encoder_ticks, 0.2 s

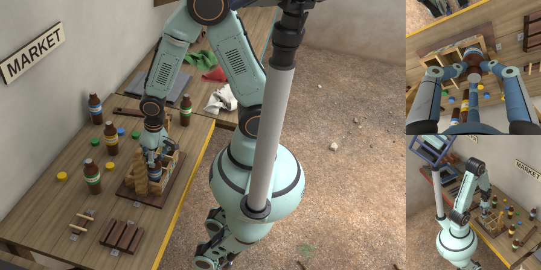R joints -14 18 141 1 17 -28, 297 84 164, 0 3 -100, 76 65 2, 25, tips 0 -20 146, 19 11 146, -17 10 146. Torso joints 315. Base. Camera -21 805 1041, 15 -71 -69, -96 -28 8
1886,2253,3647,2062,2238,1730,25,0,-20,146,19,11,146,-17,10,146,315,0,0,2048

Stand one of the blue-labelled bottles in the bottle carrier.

1886,2265,3648,2064,2224,1729,10,1,-10,142,1,2,137,-1,4,138,315,0,0,2048
